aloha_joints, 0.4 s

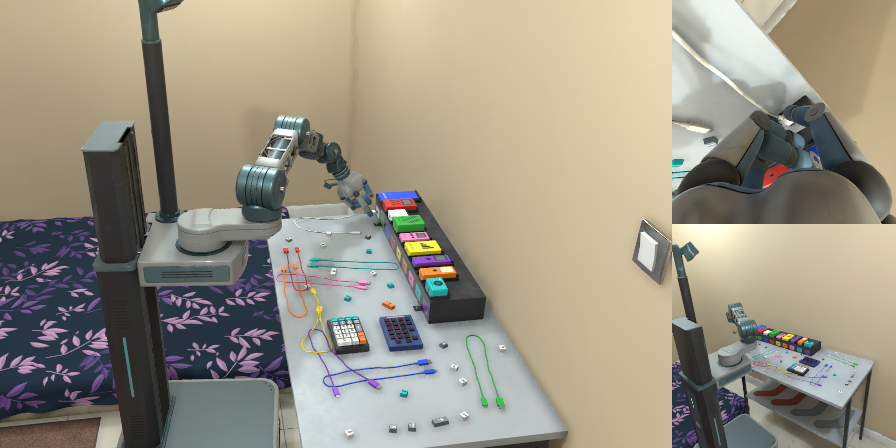R joints -4 -67 67 63 37 31 36, 572 460 42, 55 2 -83, 82 16 55, 0, tips 0 21 128, 12 0 160, 0 -19 96, -17 0 162. Torso joints 586. Base. Camera 321 -1707 1115, 6 89 -46, 100 -6 2
[-0.061, -1.172, 1.168, 1.100, 0.638, 0.537, 0.634, 0.00, 0.000, 0.021, 0.128, 0.012, 0.000, 0.160, 0.000, -0.019, 0.096, -0.017, 0.000, 0.162, 0.586, 0.000, 0.000, 0.000]

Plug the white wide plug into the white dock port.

[-0.052, -1.211, 1.189, 1.120, 0.688, 0.458, 0.663, 0.00, 0.000, 0.027, 0.122, -0.005, 0.000, 0.150, 0.000, -0.023, 0.098, -0.001, 0.000, 0.155, 0.586, 0.000, 0.000, 0.000]
